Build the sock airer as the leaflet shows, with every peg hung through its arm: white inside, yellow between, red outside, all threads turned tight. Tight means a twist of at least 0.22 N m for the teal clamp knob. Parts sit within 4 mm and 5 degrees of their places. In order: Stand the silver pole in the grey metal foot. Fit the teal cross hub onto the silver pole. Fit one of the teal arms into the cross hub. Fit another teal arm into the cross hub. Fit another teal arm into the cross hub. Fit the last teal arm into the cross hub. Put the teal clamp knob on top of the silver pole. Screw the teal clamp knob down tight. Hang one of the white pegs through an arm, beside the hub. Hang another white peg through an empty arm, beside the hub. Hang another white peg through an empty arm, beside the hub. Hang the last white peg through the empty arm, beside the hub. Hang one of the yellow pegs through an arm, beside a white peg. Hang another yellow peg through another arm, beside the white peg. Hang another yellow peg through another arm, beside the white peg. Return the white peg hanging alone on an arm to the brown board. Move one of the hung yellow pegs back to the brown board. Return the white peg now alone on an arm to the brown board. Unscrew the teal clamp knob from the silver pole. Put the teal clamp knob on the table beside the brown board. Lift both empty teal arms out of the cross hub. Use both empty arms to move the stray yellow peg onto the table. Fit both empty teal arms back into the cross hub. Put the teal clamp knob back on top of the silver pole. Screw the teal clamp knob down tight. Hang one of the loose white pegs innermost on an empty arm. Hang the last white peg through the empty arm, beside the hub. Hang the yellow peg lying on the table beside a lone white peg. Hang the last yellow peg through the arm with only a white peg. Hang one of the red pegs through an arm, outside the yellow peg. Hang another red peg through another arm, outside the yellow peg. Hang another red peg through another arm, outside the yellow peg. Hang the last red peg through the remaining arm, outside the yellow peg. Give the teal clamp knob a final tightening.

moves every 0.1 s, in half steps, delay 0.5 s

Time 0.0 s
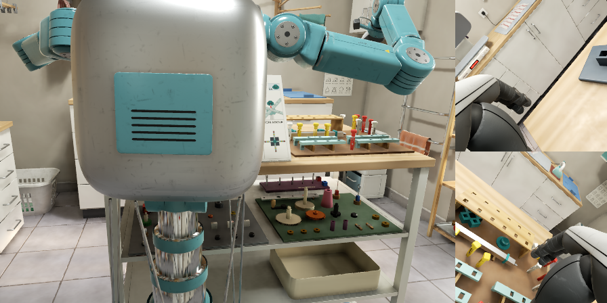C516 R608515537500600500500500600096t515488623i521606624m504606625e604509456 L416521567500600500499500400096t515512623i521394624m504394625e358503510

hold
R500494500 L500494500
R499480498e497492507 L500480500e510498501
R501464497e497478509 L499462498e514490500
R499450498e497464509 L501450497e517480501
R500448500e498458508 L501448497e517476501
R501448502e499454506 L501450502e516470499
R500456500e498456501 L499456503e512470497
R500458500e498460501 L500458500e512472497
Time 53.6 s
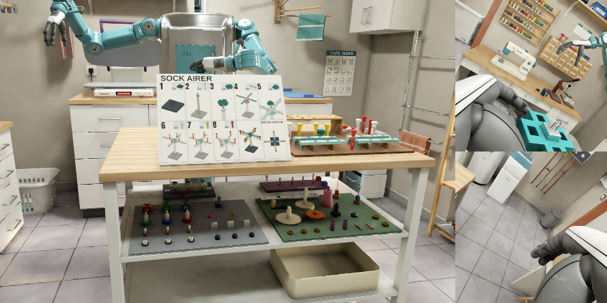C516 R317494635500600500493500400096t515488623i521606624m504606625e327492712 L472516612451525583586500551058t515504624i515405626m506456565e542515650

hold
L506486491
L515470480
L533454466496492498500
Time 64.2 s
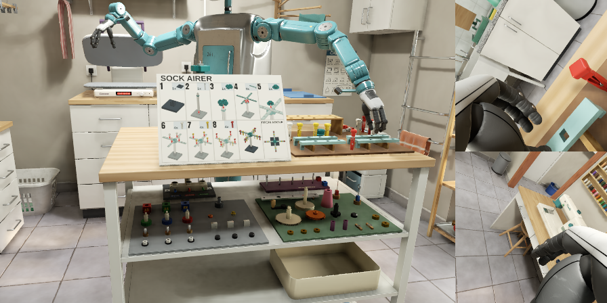C516 R335494729500600500441500419096t515488623i521606624m504606625e385492789 L633563552525597505482500598027t515473624i524432625m507431625e604480635

L500540500
L500534500
L500524500
L500512500
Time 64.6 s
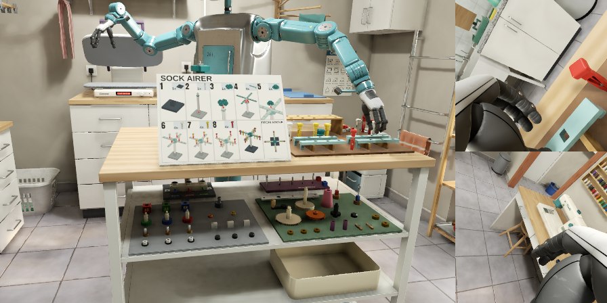C516 R335494729500600500441500419096t515488623i521606624m504606625e385492789 L633564552526597505482500598032t515476624i524430625m507429625e604481635

hold
hold
Lt500498500i500502500m500502500
Lt500496500i500504500m500504500
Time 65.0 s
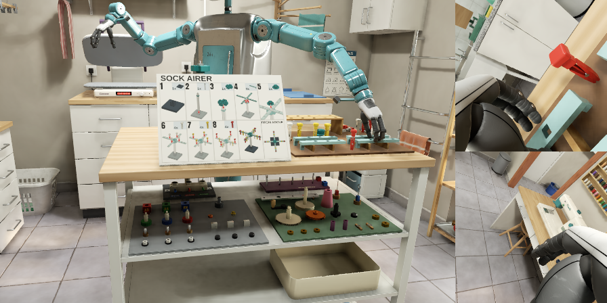C516 R335494729500600500441500419096t515488623i521606624m504606625e385492789 L633572552526596505481500598032t515476624i524430625m507429625e602492636

Li500504500m500504500
Lt500497500i500504500m500504500
Lt500497500i500504500m500504500
Lt500497500i500504500m500504500
Lt500502500i500505500m500505500
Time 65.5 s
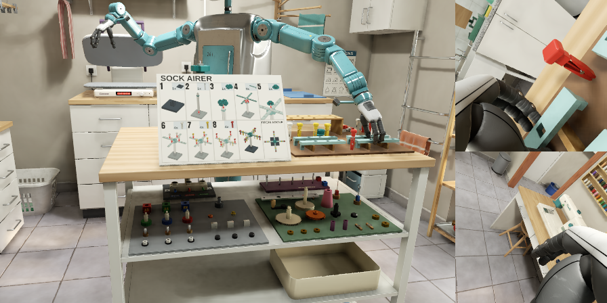C516 R335494729500600500441500419096t515488623i521606624m504606625e385492789 L633574552526596505482500598030t515476624i524430625m507430625e602493636

Lt500497499i500501499m500501499
Lt501490498i500503499m500503499
Lt502483496i499504499m499504498
Li499506499m499505498
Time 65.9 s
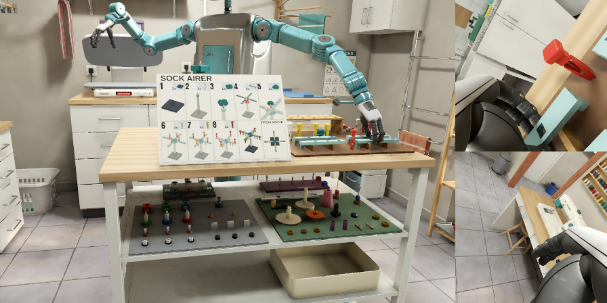C516 R335494729500600500441500419096t515488623i521606624m504606625e385492789 L633574552526596505482500598022t515472624i524435625m507435625e602493636

Lt501485496i499508498m499508497
Li499509497
hold
hold
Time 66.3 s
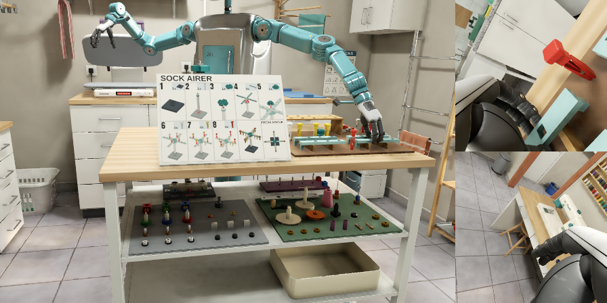C516 R335494729500600500441500419096t515488623i521606624m504606625e385492789 L633574552526596505481500598020t515472624i524436625m507436625e602493636

L500484500
L500464500
L498436501
L488422503501506502500
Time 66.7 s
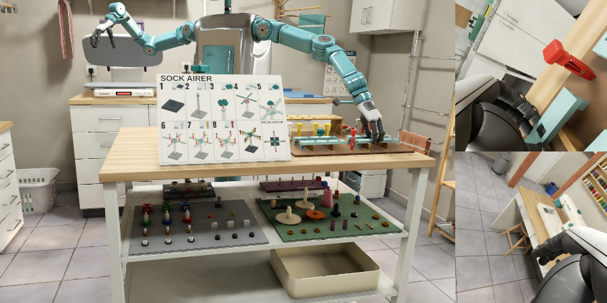C516 R335494729500600500441500419096t515488623i521606624m504606625e385492789 L633574552526596505481500598019t515471624i524437625m506437625e602493636

L465426509501520502500
L450438519501532502500
L450444526501536502500
L450448529502538503500
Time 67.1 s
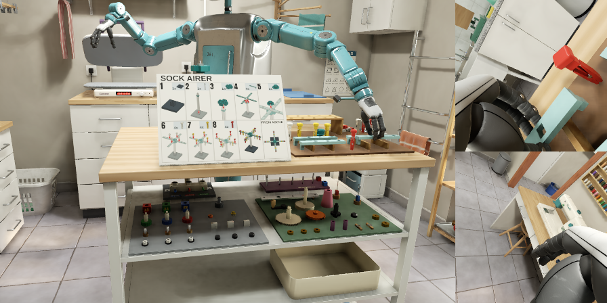C516 R335494729500600500441500419096t515488623i521606624m504606625e385492789 L633569552526596505481500598019t515471624i524437625m506437625e603489636

L445456530504540502500
L440460528504542502500
L432456528504546502500
L424446530502554503500
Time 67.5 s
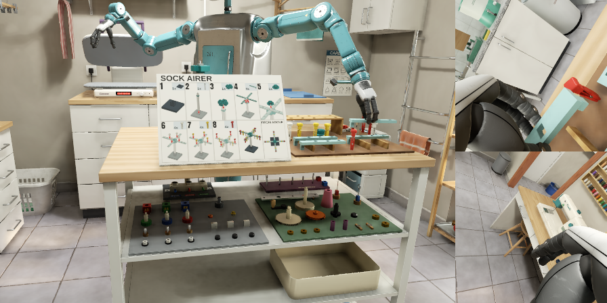C516 R334495729500600500441500419096t515488623i521606624m504606625e385492789 L625554554526597500498500600019t515471624i524437625m506437625e600462630

L417440534502560503500
L409436537504564502500
L406432539504568502500
L403428538504570502500
